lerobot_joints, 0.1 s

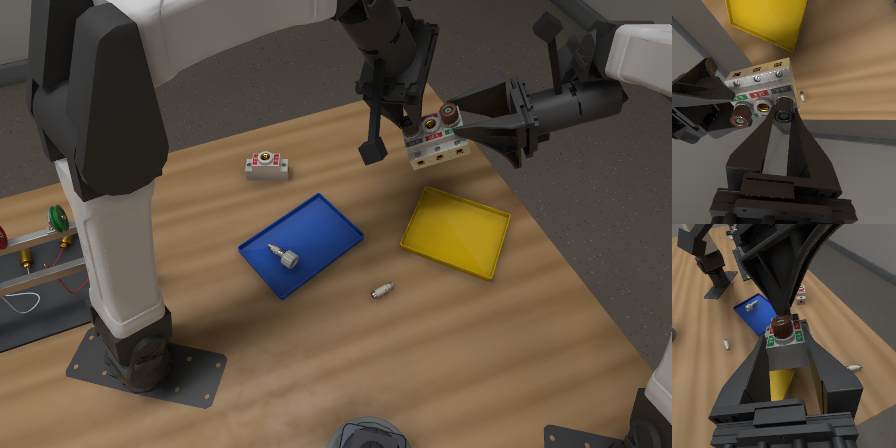R joints 12 35 80 67 21 80, 420 -43 972, -22 91 -36, 96 27 10, 45. L joints 34 17 80 52 85 27, 402 22 964, 38 -37 -85, 22 93 -31, 21. Camera -72 20 1400, 55 12 -83, 21 -98 0
{"right_j1.pos": 12.3, "right_j2.pos": 35.5, "right_j3.pos": 80.5, "right_j4.pos": 67.5, "right_j5.pos": 21.1, "right_j6.pos": 80.0, "right_grip.pos": 59, "left_j1.pos": 34.4, "left_j2.pos": 16.6, "left_j3.pos": 79.8, "left_j4.pos": 51.9, "left_j5.pos": 84.8, "left_j6.pos": 27.0, "left_grip.pos": 29}

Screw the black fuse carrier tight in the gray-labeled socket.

{"right_j1.pos": 12.3, "right_j2.pos": 35.5, "right_j3.pos": 80.5, "right_j4.pos": 67.5, "right_j5.pos": 21.1, "right_j6.pos": 80.3, "right_grip.pos": 46, "left_j1.pos": 34.9, "left_j2.pos": 16.6, "left_j3.pos": 79.8, "left_j4.pos": 50.7, "left_j5.pos": 80.3, "left_j6.pos": 3.8, "left_grip.pos": 15}
